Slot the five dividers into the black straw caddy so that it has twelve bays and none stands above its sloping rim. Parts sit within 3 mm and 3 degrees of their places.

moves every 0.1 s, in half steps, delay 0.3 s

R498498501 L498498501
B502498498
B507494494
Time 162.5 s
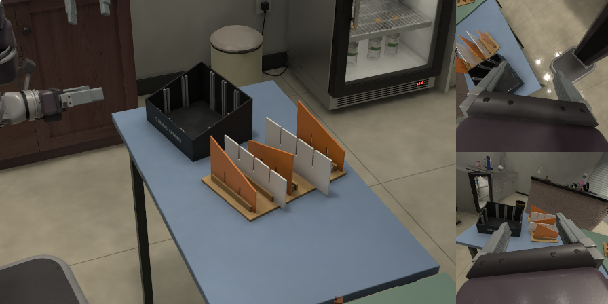C534 R424719628589507546544459420094e383665557 L409713714513573433410537523094e372611739

B513488488
B520481482
B526475477
B532469472
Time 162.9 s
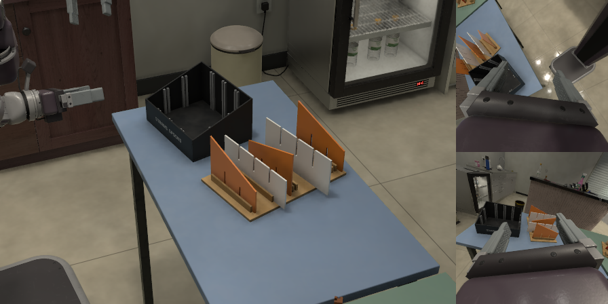C534 R426719626589506544543459420094e385665555 L412713712512573433411537525094e377611737

B537464467
B541460463
B544457460
L500500500 B546453457
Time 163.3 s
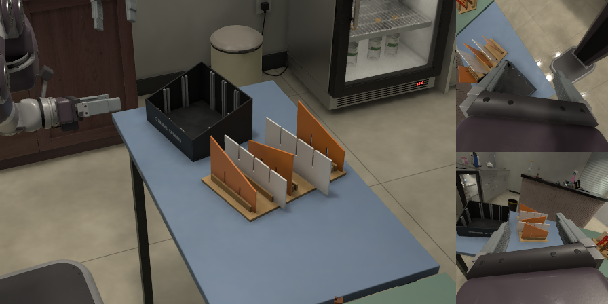C534 R441719613593506537536459416094e393665546 L434713700506573432413537532094e400611728

B548451455
B550450454
B550450454
B550451454
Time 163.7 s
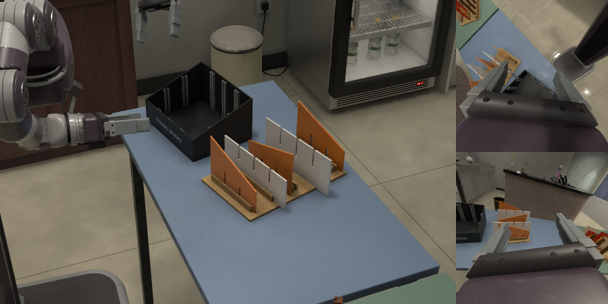C534 R458719594596507526527459413094e401665534 L460713681498573432417537542094e425611715

B548452455
B546455458
B542458461
B538462465
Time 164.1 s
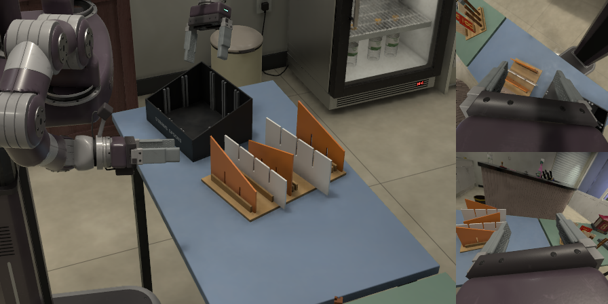C534 R476719567599507513515459410094e411665516 L490713653489573433423537553094e460611692

B534466469
B529472474
B523478479
B517484485
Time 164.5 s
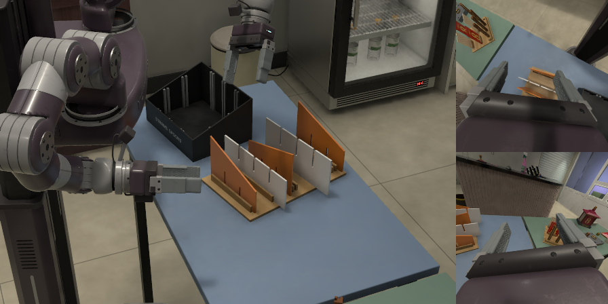C534 R487719543600507502504459409094e417665499 L511713627481573435430536561094e486611668

B511490490
hold
hold
hold
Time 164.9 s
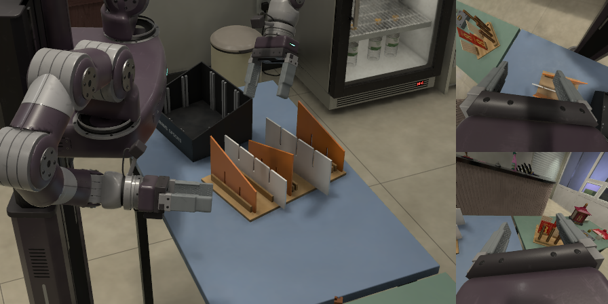C534 R493719531600507496499459409094e420665490 L521713613478573436433536565094e500611654

hold
hold
L502500499500498500460
L504506507501494502460
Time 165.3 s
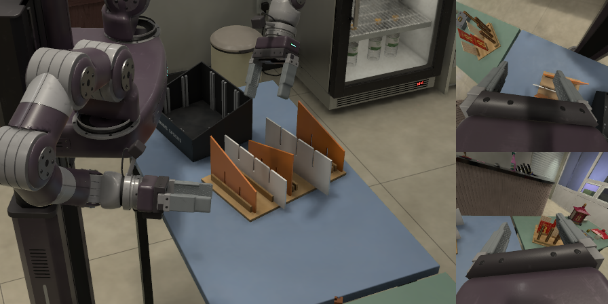C534 R492719531600506496499459409094e421665489 L521713613478573436434537565094e502611653

L507514514504486503460
L513522520505476504472
L518530526505468506500
R499498503 L524540533506458508500
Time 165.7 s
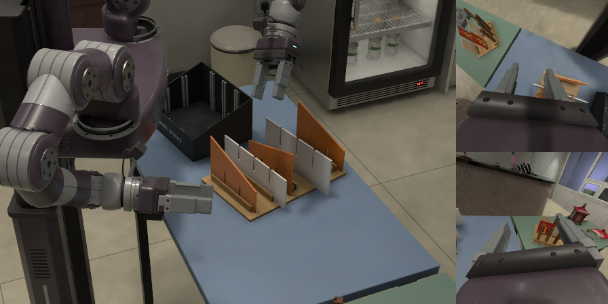C534 R492719530600507496499459409094e421665489 L522714613479574436431536563054e502611653

L528546537507450510500
L531552542507444512500
L532554544507442512500
L533554546505442513500
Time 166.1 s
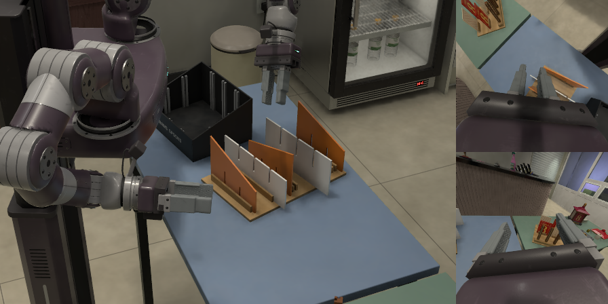C534 R492719530600507496499459409094e421665489 L528723620495576435413528540026e506616658

L534554548503442514500
L534554548501440515500
L534554548501440515500
L530552545500444513500
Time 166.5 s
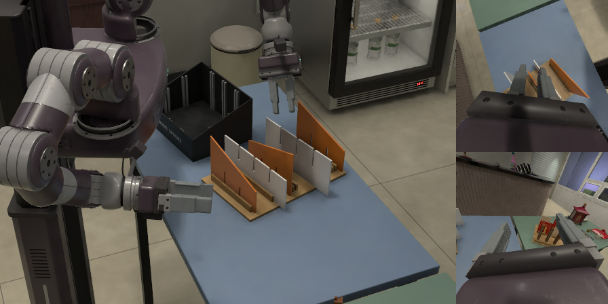C534 R492719530600507496499459409094e421665489 L534734628511578438402518506026e509621662

L530550543498446513500
L525544539497452511500
L521534532497462508500
L517524523498472505500
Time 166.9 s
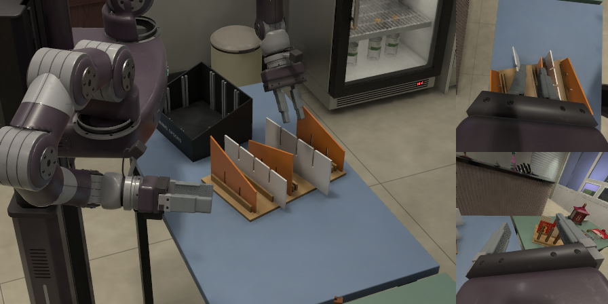C534 R492719530600507496499459409094e421665489 L541745637526580446407507465026e513630667

L511516517499480503500
L507508510500488500500
L502502504500496500500
hold
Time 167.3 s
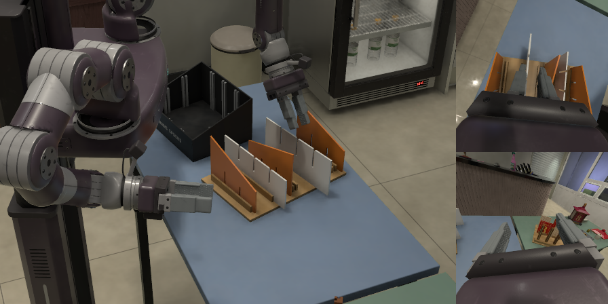C534 R492719530600507496499459409094e421665489 L545752643534581452418500442026e516637670

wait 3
L496498502
hold
hold
L498498501
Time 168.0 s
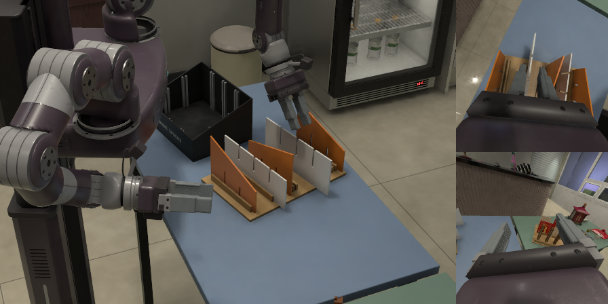C534 R492719530600507496499459409094e421665489 L546753644536581453420500440026e516638670

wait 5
L499510503
L499524503
L499538503
L502548504502498499500
L500552504
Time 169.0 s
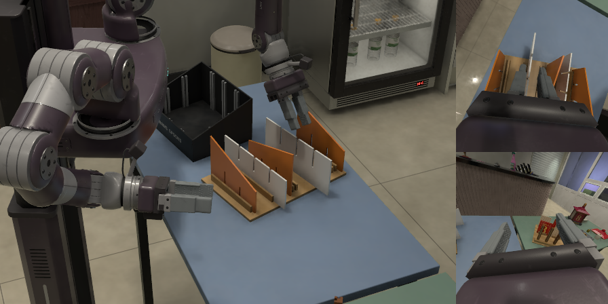C534 R492719530600507496499459409094e421665489 L546755644535581453420500440026e517641671

L499550503
L498542501500500500500
L498532501
L498520501
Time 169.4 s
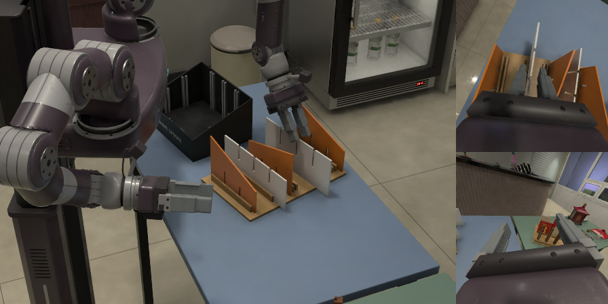C534 R492719530600507496499459409094e421665489 L546765644536581454421500439026e519651671

L499512503
hold
L498500501
hold
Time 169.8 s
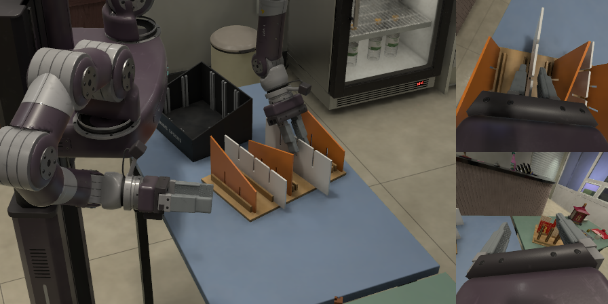C534 R492719530600507496499459409094e421665489 L546771644536581454421500439026e520656671

hold
L501500502500500500474
hold
L498498501
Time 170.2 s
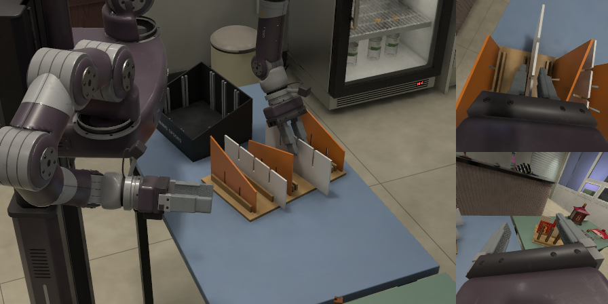C534 R492719530600507496499459409094e421665489 L546772644536581454421500439026e520657671

hold
hold
hold
hold
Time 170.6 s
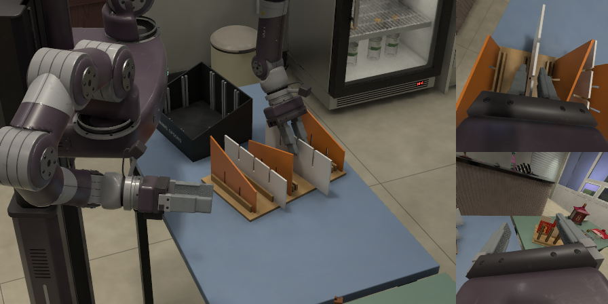C534 R492719530600507496499459409094e421665489 L546772644536581454421500439008e520657671

hold
L498490501
L498478501
L501456502
L498434501
L498412501
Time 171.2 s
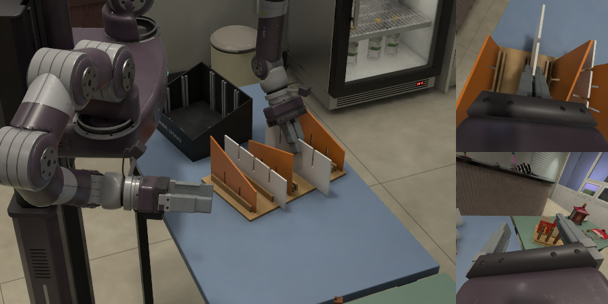C534 R492719530600507496499459409094e421665489 L546771644536581454421500439008e520655671

L498400501
L498398501
L498404501
L501424502
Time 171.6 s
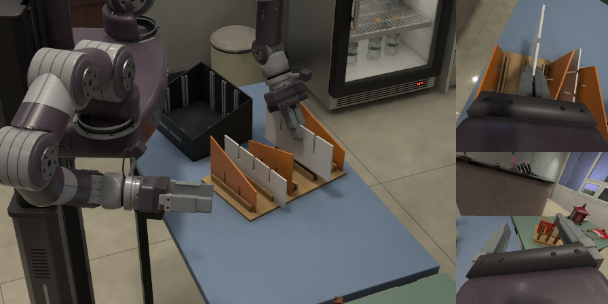C534 R492719530600507496499459409094e421665489 L546759644536581454421501439008e517643671

L501446502
L500472500
L498490501
hold
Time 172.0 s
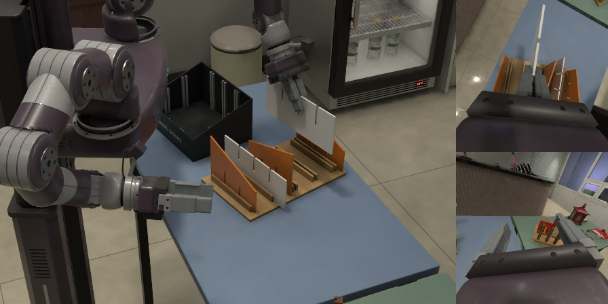C534 R492719530600506496499459409094e421665489 L546738644536581454421501439008e509624669

hold
L488500511
L476500524
L460500539
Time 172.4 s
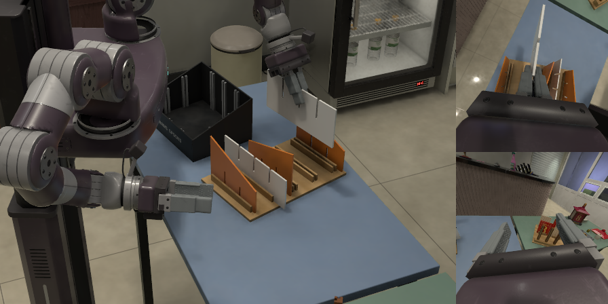C534 R492719530600507496499459409094e421665489 L546736644536581454421500439008e508623669

L446502551500502500500
L433502562
L425504571500502500500
L422504575
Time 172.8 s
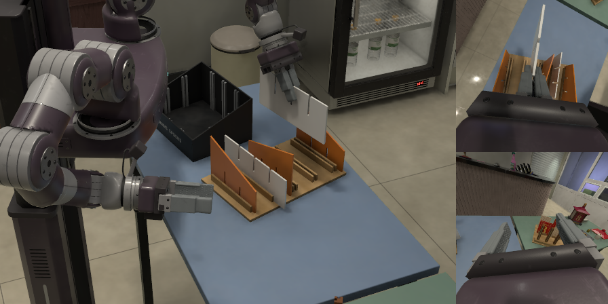C534 R492719530600507496499459409094e421665489 L540737650536581454420501439008e507622673

L422504575501502502500
L420506576501504502500
L420506576
L420506576498502501500
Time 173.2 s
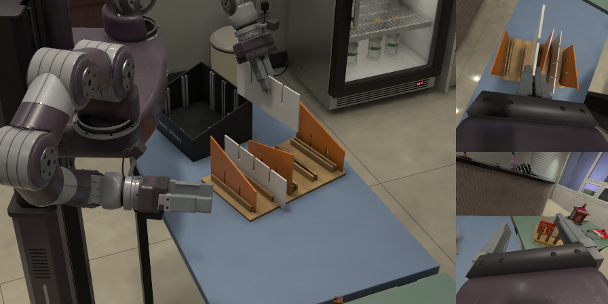C534 R492719531600507496499459409094e421665489 L525738666536581453420501440008e500623688

L422506575
L422506575501502502500
L424504574
L429504567501504502500
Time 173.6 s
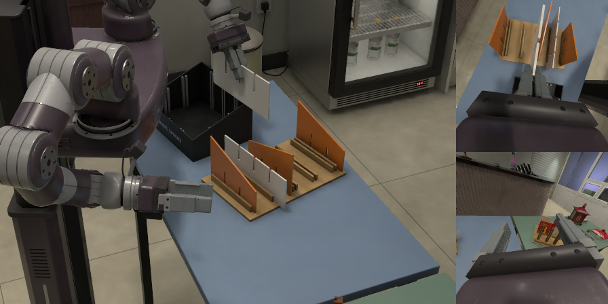C534 R492719531600507496499459409094e421665489 L506739684534580451418500442008e483624708

L439504557
L455504544
L470502529
L485502515
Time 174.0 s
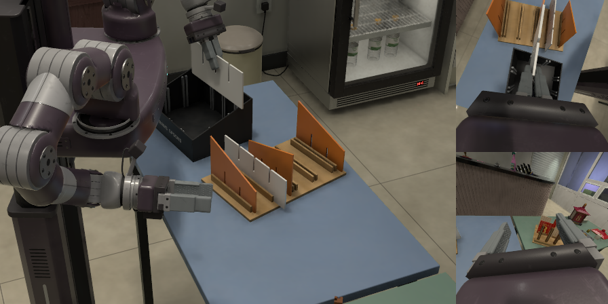C534 R492719531600506496499459409094e421665489 L492740698533581451417500444008e468626718

L496500505
hold
hold
hold
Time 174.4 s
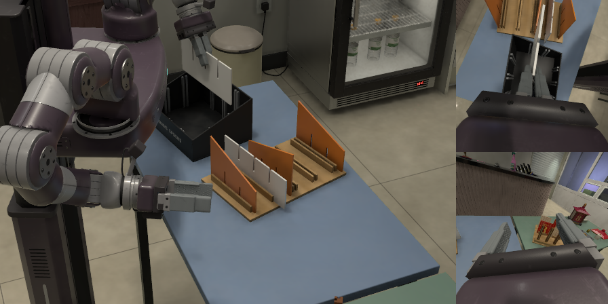C534 R492719531600506496499459409094e421665489 L487741702533581451417500444008e464626720

hold
L502498499
hold
L502498499
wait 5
L500500500
L501504502
L502506504502500499500
L500508504
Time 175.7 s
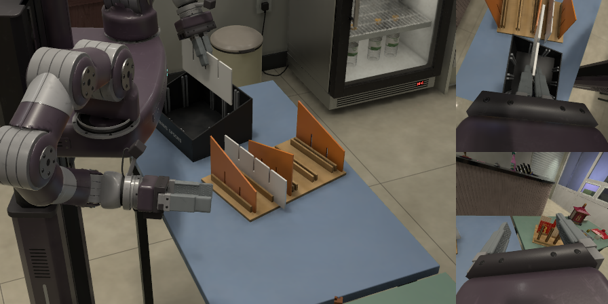C534 R492719531600506496499459409094e421665489 L488741702533581451417500444008e465626720

L499510503
L500510500
L500510500
L500508500
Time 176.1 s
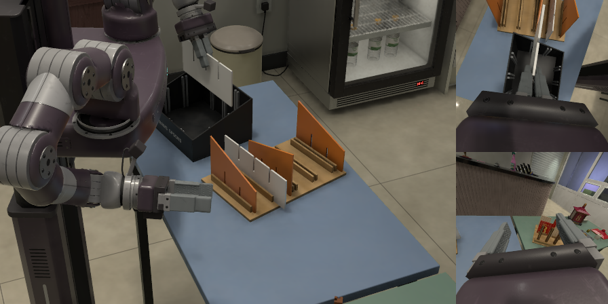C534 R492719531600506496499459409094e421665489 L488743703533581452417500444008e465628721

L500508500
L500510500
L499510498
L501510497
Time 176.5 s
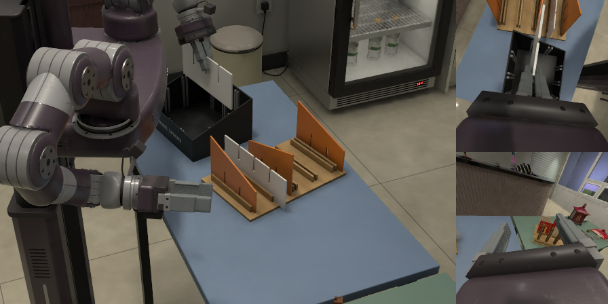C534 R492719531600507496499459409094e421665489 L488746703533581452417500444008e465631722

L502508499
L502508499
L500506500
L500502500500500500500
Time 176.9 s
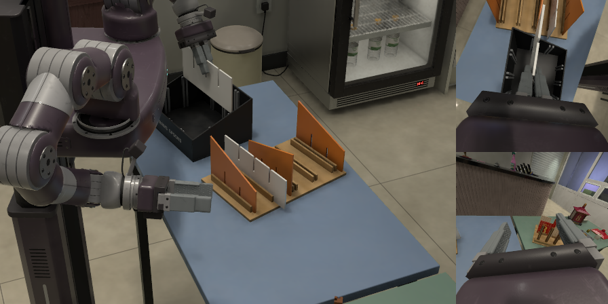C534 R492719531600506496499459409094e421665489 L488748703533581452417500444008e466633723

hold
hold
L499506498
L499514498
L500522500
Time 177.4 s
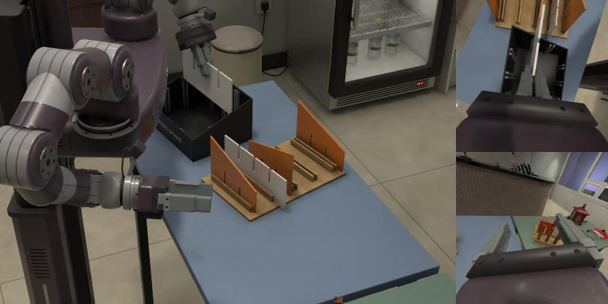C534 R492719531600507496499459409094e421665489 L488749703533581452417500444008e466634723

L502528499
L502530499
L500530500
L500530500
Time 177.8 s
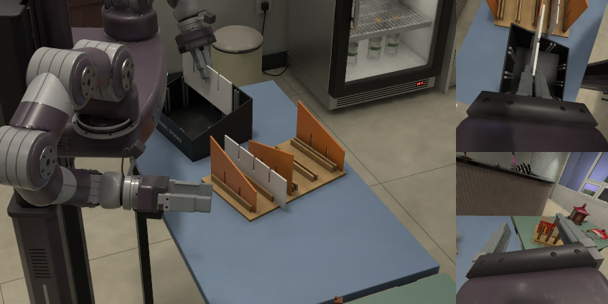C534 R492719531600506496499459409094e421665489 L488753703533581452417500444008e466639725

L499530498
L499528498
L500528500
L500530500
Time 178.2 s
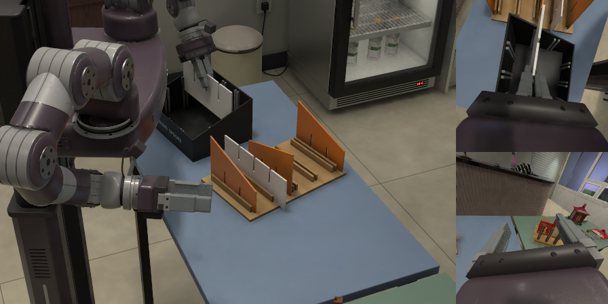C534 R492719531600507496499459409094e421665489 L488759703533581452417500444008e467644727

L500530500
L500528500
L499524498
L500518500
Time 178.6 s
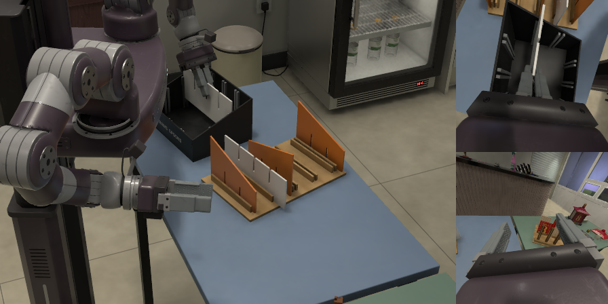C534 R492719531600507496499459409094e421665489 L488767703533581452417500444008e467652728

L500514500
L500510500
L500506500
hold
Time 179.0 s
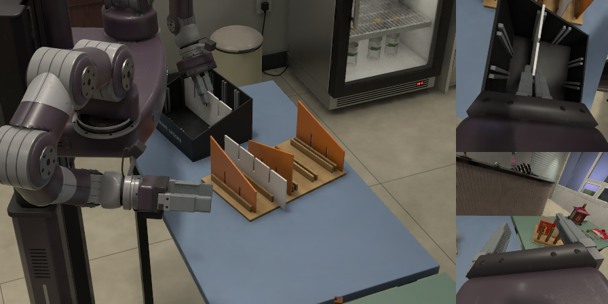C534 R492719531600507496499459409094e421665489 L488772703533581452417500444008e467656729

hold
hold
L501498502
hold
